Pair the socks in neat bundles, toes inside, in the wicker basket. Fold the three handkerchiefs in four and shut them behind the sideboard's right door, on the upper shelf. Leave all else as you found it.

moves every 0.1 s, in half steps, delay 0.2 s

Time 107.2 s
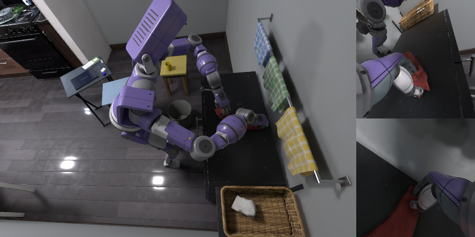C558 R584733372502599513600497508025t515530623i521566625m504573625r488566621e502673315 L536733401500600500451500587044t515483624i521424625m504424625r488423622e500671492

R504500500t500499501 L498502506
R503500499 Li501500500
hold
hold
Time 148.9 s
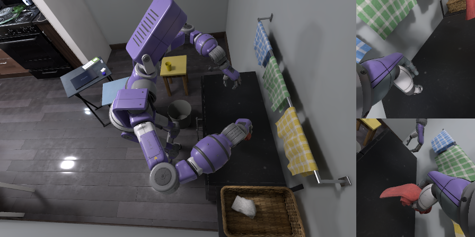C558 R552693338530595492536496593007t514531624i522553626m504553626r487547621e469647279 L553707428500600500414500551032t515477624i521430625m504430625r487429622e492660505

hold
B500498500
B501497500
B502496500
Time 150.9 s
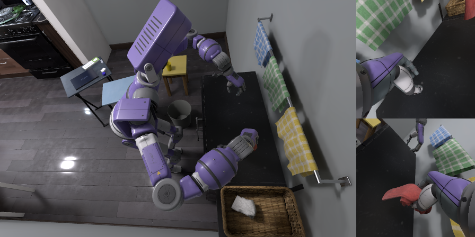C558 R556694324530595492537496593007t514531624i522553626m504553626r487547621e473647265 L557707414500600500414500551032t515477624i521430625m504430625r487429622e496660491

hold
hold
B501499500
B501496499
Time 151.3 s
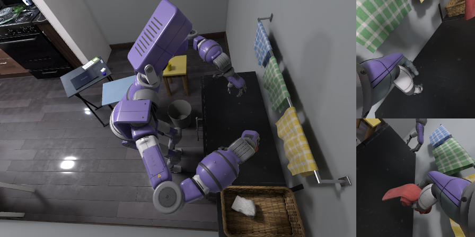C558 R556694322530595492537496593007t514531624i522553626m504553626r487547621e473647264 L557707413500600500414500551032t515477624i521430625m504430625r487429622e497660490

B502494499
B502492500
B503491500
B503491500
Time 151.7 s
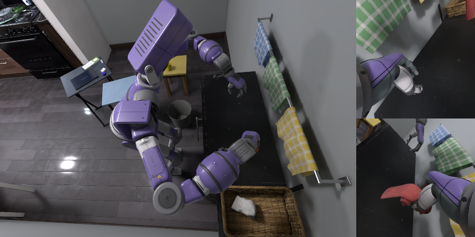C558 R557694321530595492537496593007t514531624i522553626m504553626r487547621e473647262 L557707411500600500414500552032t515477624i521430625m504430625r487429622e497660488

B503492500
B502492500
B502494500
B502496500
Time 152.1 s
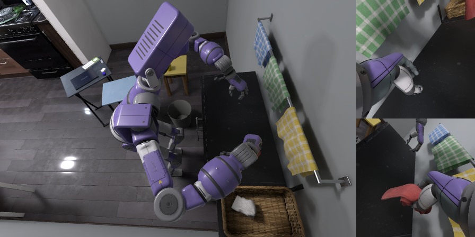C558 R558694317530595492537496593007t514531624i522553626m504553626r487547621e474647258 L559707407500600500414500551032t515477624i521430625m504430625r487429622e499660484

hold
hold
hold
hold
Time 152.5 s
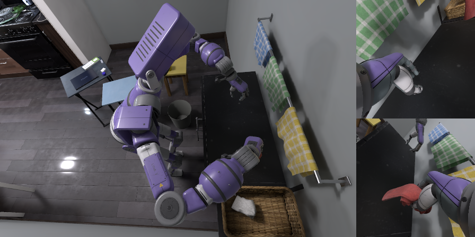C558 R558694315530595492537496593007t514531624i522553626m504553626r487547621e475647257 L559707405500600500414500551032t515477624i521430625m504430625r487429622e499660483

hold
hold
hold
hold
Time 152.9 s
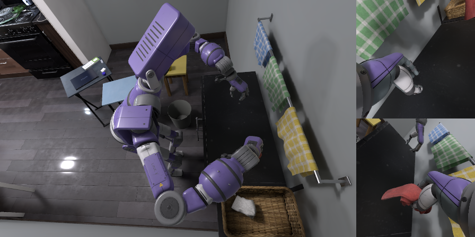C558 R558694315530595492537496593007t514531624i522553626m504553626r487547621e475647257 L559707406500600500414500552032t515477624i521430625m504430625r487429622e499660483

hold
hold
hold
hold
hold
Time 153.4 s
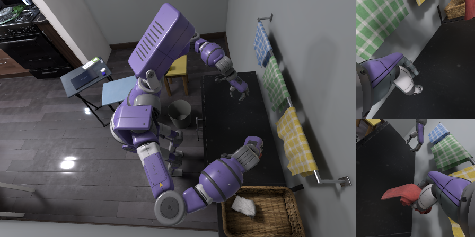C558 R558694315530595492537496593007t514531624i522553626m504553626r487547621e475647257 L559707406500600500414500552032t515477624i521430625m504430625r487429622e499660483

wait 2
Re498516499
Re503534503
Re499534502
Re502534505
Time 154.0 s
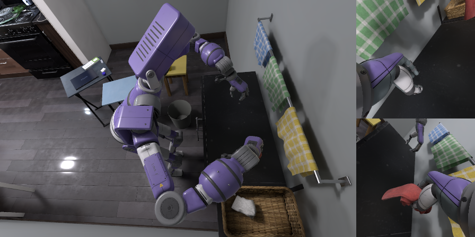C558 R558693315530595492537496593007t514531624i522553626m504553626r487547621e475651257 L559707406500600500414500552032t515477624i521430625m504430625r487429622e499660483

Re502536505
Re502538507
Re503538508
Re503538510
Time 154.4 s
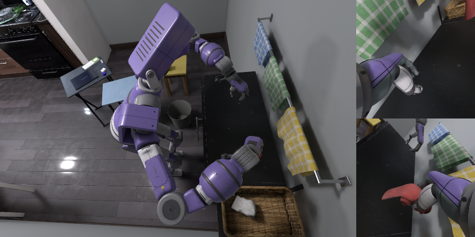C558 R558694315530595492537496593007t514531624i522553626m504553626r487547621e475659258 L559707406500600500414500551032t515477624i521430625m504430625r487429622e499660483

Re506544513
Re505544515
Re507550520
Re510554525
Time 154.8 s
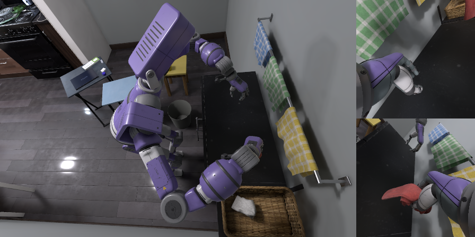C558 R558694315530595492537496593007t514531624i522553626m504553626r487547621e476668261 L559707406500600500414500552032t515477624i521430625m504430625r487429622e499660483

Re511554528
hold
hold
hold
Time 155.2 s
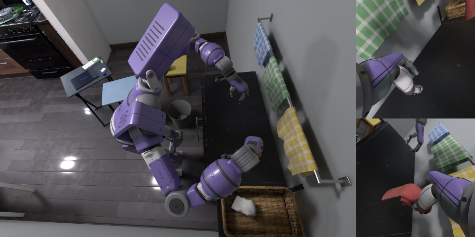C558 R558694315530595492537496593007t514531624i522553626m504553626r487547621e477677266 L559707406500600500414500551032t515477624i521430625m504430625r487429622e499660483

R499496485498502499500
R500494468496506500500
R500492451496508500500
R502492439494510500500
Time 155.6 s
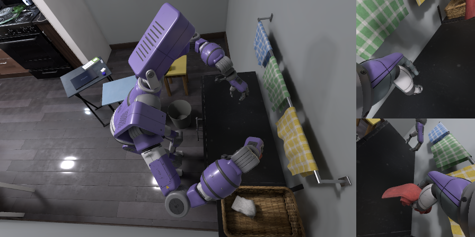C558 R558693312530595490539497592007t514531624i522553626m504553626r487547621e476676264 L559707406500600500414500552032t515477624i521430625m504430625r487429622e499660483

R504494435494510500500
R506494434492510499500
R508494436492510499500
R511496438492510499500
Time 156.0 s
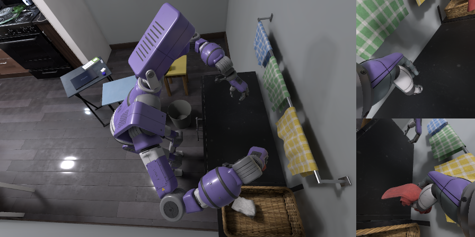C558 R559691298530594483546501589007t514531624i522553626m504553626r487547621e473672261 L559707406500600500414500552032t515477624i521430625m504430625r487429622e499660483

R514498437494508500500
R515500435494506500500
R516502436492506499500
R520504437492504499500
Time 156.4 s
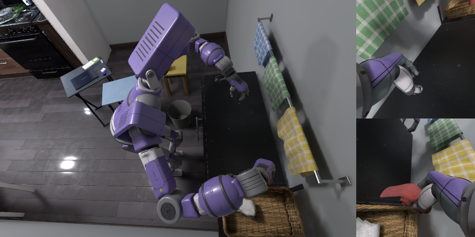C558 R562691284529593477551505586007t514531624i522553626m504553626r487547621e472670260 L559707406500600500414500551032t515477624i521430625m504430625r487429622e499660483

R522506438492504499500
R524508438492504499500
R528508440492504499500
R530510445493504502500
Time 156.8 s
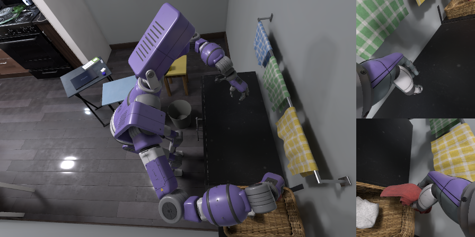C558 R567692270529591471554510584007t514531624i522553626m504553626r487547621e475669261 L559707406500600500414500551032t515477624i521430625m504430625r487429622e499660483

R532514450494502500500
R535520454494500500500
R537528454
R537532459
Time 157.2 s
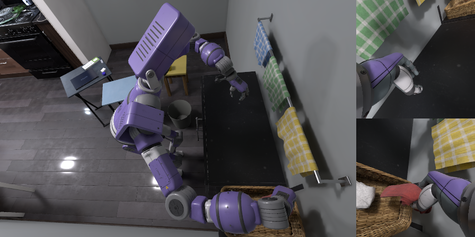C558 R575695258528590467555514583007t514531624i522553626m504553626r487547621e482668264 L559707406500600500414500551032t515477624i521430625m504430625r487429622e499660483

R534530468496500499500
R526524476
R513512488
R503504497497502501500
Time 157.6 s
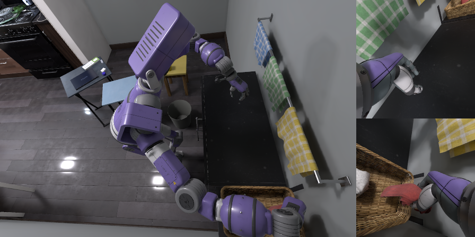C558 R582702251528589465555515583007t514531624i522553626m504553626r487547621e490667270 L559707406500600500414500551032t515477624i521430625m504430625r487429622e499660483

R500500500
hold
hold
hold
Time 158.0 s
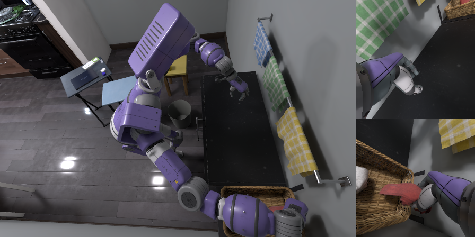C558 R582702251528589464555516582007t514531624i522553626m504553626r487547621e491667270 L559707406500600500414500552032t515477624i521430625m504430625r487429622e499660483

hold
hold
hold
hold
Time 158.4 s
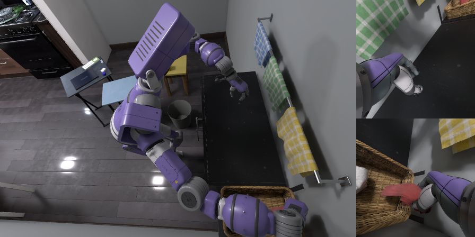C558 R582702251528589464555516582007t514531624i522553626m504553626r487547621e491667270 L559707406500600500414500552032t515477624i521430625m504430625r487429622e499660483

hold
hold
hold
hold
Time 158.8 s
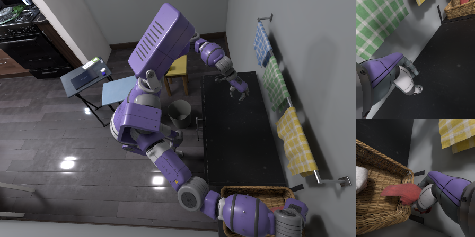C558 R582702251528589464555516582007t514531624i522553626m504553626r487547621e491667270 L559707406500600500414500551032t515477624i521430625m504430625r487429622e499660483

hold
hold
R506506496
R514512492
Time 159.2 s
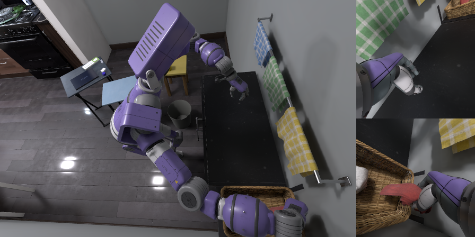C558 R582702251528589464555516582007t514531624i522553626m504553626r487547621e491667270 L559707406500600500414500551032t515477624i521430625m504430625r487429622e499660483

R516518493
R512524496
R503528499
R494530504501500498500
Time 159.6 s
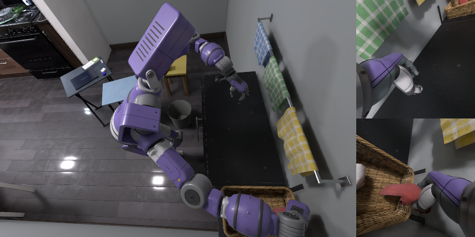C558 R585707249528589464555516582007t514531624i522553626m504553626r487547621e495666273 L559707406500600500414500551032t515477624i521430625m504430625r487429622e499660483

R487526506
R484522509502500501500
R480520514504500501500
R478516517504500500500
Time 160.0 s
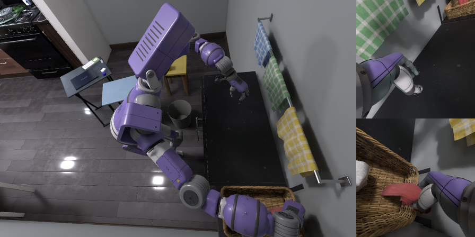C558 R583712251528589465555515582007t514531624i522553626m504553626r487547621e491670272 L559707406500600500414500552032t515477624i521430625m504430625r487429622e499660483

R478516517
R477518515503500499500
R479520515
R478522513504500501500
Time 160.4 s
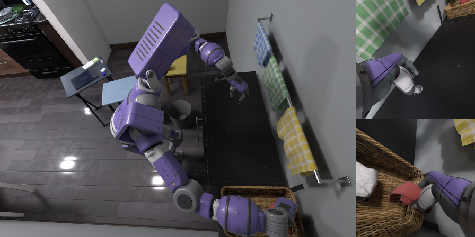C558 R577716254529590467555513582007t514531624i522553626m504553626r487547621e484675268 L559707406500600500414500552032t515477624i521430625m504430625r487429622e499660483

R480524512
R486526509504500500500
R490526505506500502500
R493528502507500505500
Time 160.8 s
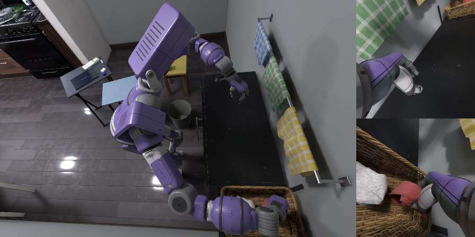C558 R574721257528591469555511583007t514531624i522553626m504553626r487547621e479678267 L559707406500600500414500551032t515477624i521430625m504430625r487429622e499660483

R497530503506502507500
R497532503508502507500
R499526502507500505500
R500520500505500504500
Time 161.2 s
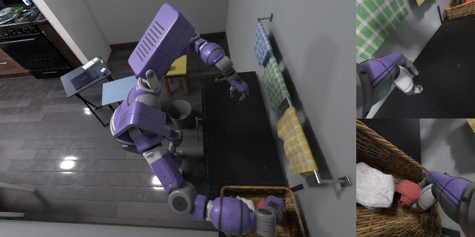C558 R572728257523594474555509583007t514531624i522553626m504553626r487547621e481680269 L559707406500600500414500551032t515477624i521430625m504430625r487429622e499660483

R500510500
hold
hold
hold
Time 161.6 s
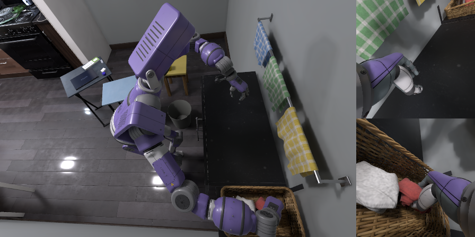C558 R572730257522594476555508583007t514531624i522553626m504553626r487547621e482680270 L559707406500600500414500552032t515477624i521430625m504430625r487429622e499660483

Rt501500500i500502500m500503500r500504501
Rt500487501i500518502m500517502r499519504
Rt500473501i500535501m500534501r499540502
Rt500471499i499536499m500534499r500536500
Ri499524497r502522498
Rm500511498r502512497
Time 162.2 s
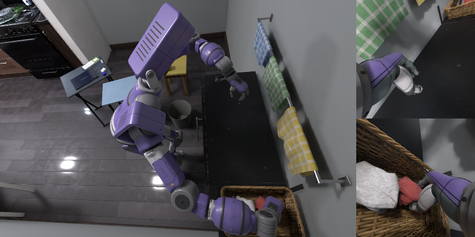C558 R572730257522594476555509583052t514512626i522579628m504578628r486577625e482680270 L559707406500600500414500552032t515477624i521430625m504430625r487429622e499660483

R501500498t500497500r501507498
Ri500501500
hold
hold
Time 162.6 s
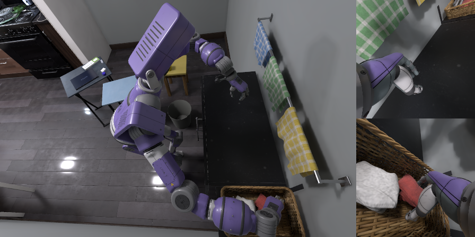C558 R573730257522594476555509583082t515498624i521596625m503595625r488595622e482680270 L559707406500600500414500552032t515477624i521430625m504430625r487429622e499660483

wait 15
R501498498
hold
R500500500
hold
hold
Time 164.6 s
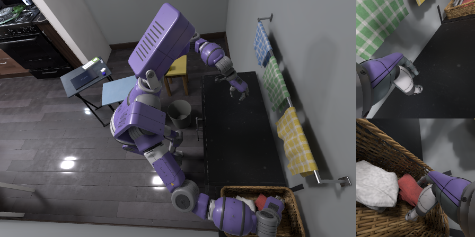C558 R573730257522594476555509583082t515499625i521596625m503595625r488595622e482680270 L559707406500600500414500552032t515477624i521430625m504430625r487429622e499660483

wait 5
R501500498
hold
R500500500
hold
hold
R497488501
R497476503
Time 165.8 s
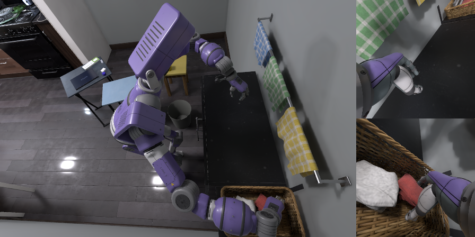C558 R573730257522594476555509583082t515499625i521596625m503595625r488595622e483680270 L559707406500600500414500552032t515477624i521430625m504430625r487429622e499660483

R497464503
R496458505
R495452507
R495452507502502501500
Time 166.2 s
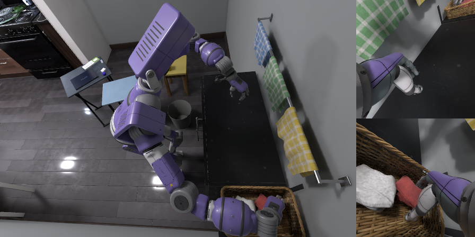C558 R572724257522594475555509583082t515499625i521596625m503595625r488595622e481678268 L559707406500600500414500552032t515477624i521430625m504430625r487429622e499660483

R493452506504506500500
R493452508504508500500
R495452509506510500500
R495454507506510500500
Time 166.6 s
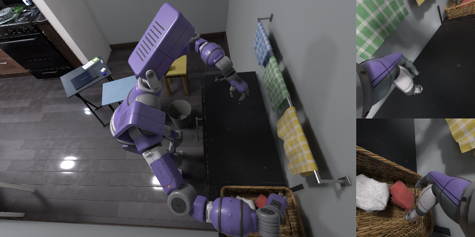C558 R571713259522595476558507581082t515499625i521596625m503595625r488595622e479675265 L559707406500600500414500552032t515477624i521430625m504430625r487429622e499660483

R495464507504508500500
R495472507504506500500
R499486504
hold
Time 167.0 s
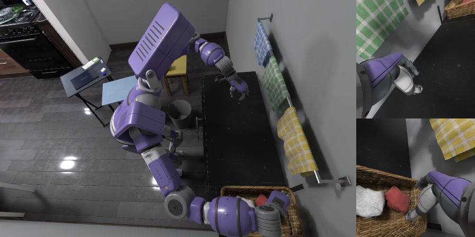C558 R569705261520596478563504577082t515499625i521596625m503595625r488595622e477673264 L559707406500600500414500552032t515477624i521430625m504430625r487429622e499660483

hold
hold
hold
B494503500
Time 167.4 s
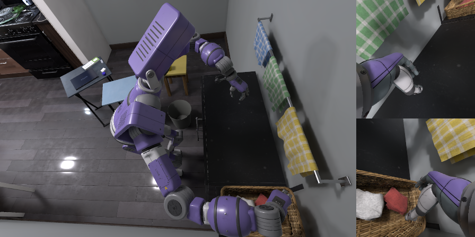C558 R569703261520596479564504577082t515499625i521596625m503595625r488595622e478673264 L559707406500600500414500552032t515477624i521430625m504430625r487429622e499660483

B485509500
R495496502 B474516500
B464522500
B455527500
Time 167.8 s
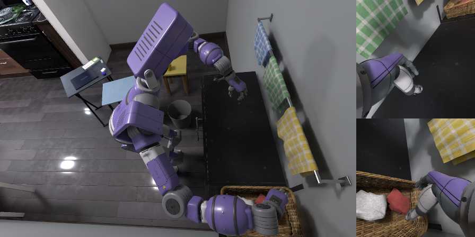C558 R562704266520596479564504577082t515499625i521596625m503595625r488595622e472673267 L552708410500600500414500552032t515477624i521430625m504430625r487429622e493660486

B450531500
B448532500
B445533500
B446532500
